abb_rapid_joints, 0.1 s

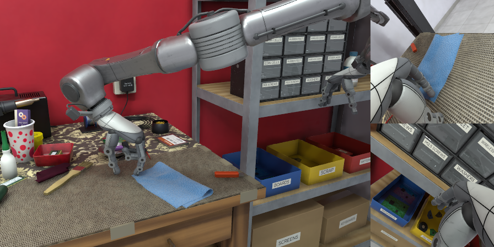R joints -7 -5 -64 129 -41 -104 40, 337 17 841, 0 0 -100, 100 0 0, 104, tips 9 -10 133, 25 112 135, 7 113 135, -11 113 131. L joints 14 71 -19 50 97 -104 -148, 328 752 770, 2 4 -100, 47 88 4, 18, tips 15 -27 134, 17 -75 135, 7 -47 80, -11 -43 71. Torso joints 721. Camera -456 985 1148, 85 -43 -30, -45 -89 0
T_ROB_R: MoveAbsJ [-7.1,-5.4,-63.5,129.1,-41.2,-104.2,39.7], vmax, fine, tool0;
T_ROB_R: g_MoveTo 103.7;
T_ROB_R: Set_thumb [8.8,-9.9,133.1];
T_ROB_R: Set_index [24.9,112.2,134.9];
T_ROB_R: Set_middle [6.5,112.7,135.3];
T_ROB_R: Set_ring [-11.4,113.1,131.4];
T_ROB_L: MoveAbsJ [13.9,71.4,-18.7,50.0,97.4,-104.3,-147.7], vmax, fine, tool0;
T_ROB_L: g_MoveTo 18.2;
T_ROB_L: Set_thumb [14.6,-26.7,134.3];
T_ROB_L: Set_index [16.5,-75.3,135.2];
T_ROB_L: Set_middle [7.0,-46.8,80.0];
T_ROB_L: Set_ring [-10.7,-43.1,70.9];
Set_torso [720.8];

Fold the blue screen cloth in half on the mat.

T_ROB_L: MoveAbsJ [13.5,71.9,-18.3,50.8,97.8,-104.5,-147.1], vmax, fine, tool0;
T_ROB_L: g_MoveTo 17.9;
T_ROB_L: Set_thumb [14.2,-26.1,134.4];
T_ROB_L: Set_index [16.1,-75.7,135.3];
T_ROB_L: Set_middle [6.2,-47.6,79.8];
T_ROB_L: Set_ring [-10.7,-43.0,71.1];
